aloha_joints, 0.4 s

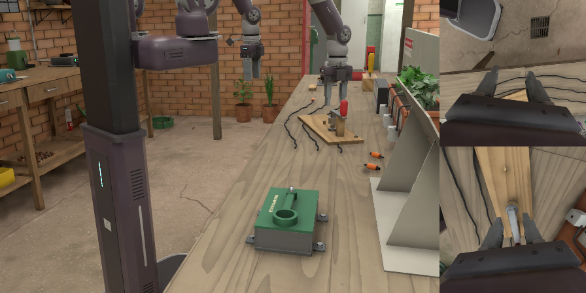R joints 19 62 16 66 0 36 108, 523 -344 118, -1 1 -100, 80 -59 -1, 41. L joints -31 41 22 86 0 31 -44, 435 -32 191, 0 0 -100, 96 27 0, 56. Torso joints 843. Base. Camera -698 -1148 416, 62 72 -30, 75 -66 -4
[-0.533, 0.718, 0.380, 1.493, -0.002, 0.547, -0.761, 0.60, 0.323, 1.074, 0.284, 1.159, 0.005, 0.635, 1.878, 0.43, 0.843, 0.000, 0.000, 0.000]

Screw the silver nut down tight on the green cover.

[-0.533, 0.718, 0.380, 1.493, -0.002, 0.547, -0.761, 0.60, 0.315, 1.160, 0.285, 1.100, 0.006, 0.604, 1.885, 0.43, 0.843, 0.000, 0.000, 0.000]
